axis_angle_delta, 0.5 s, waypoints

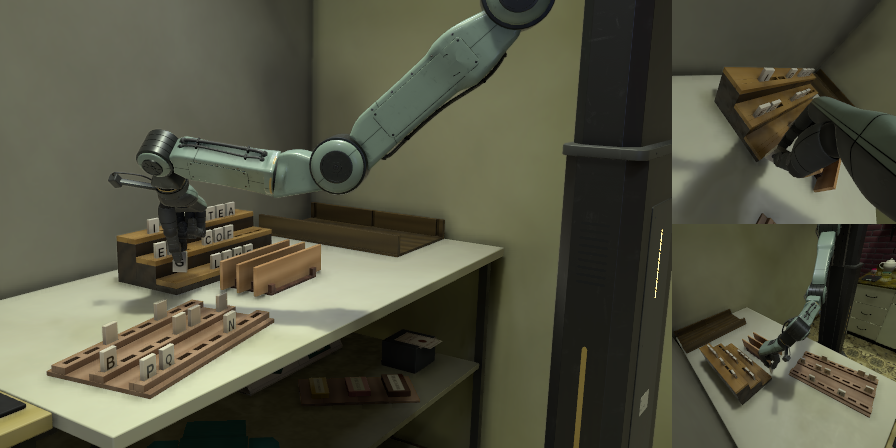R 720 179 97, 2 -4 -100, 47 -88 5, 0, tips 20 45 148, 22 68 150, 8 52 80, -14 50 71. Base. Camera -456 1198 477, 59 -78 -20, -80 -60 1

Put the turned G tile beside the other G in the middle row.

position: 3.8 -3.4 3.0; rotation: 0.00 -0.03 1.00 21.0; thumb: 0.1 0.5 -0.2; index: 0.1 -0.5 -0.1; middle: 0.0 0.1 -0.2; ring: 0.0 0.1 -0.2
base: 0.0 0.0 0.0
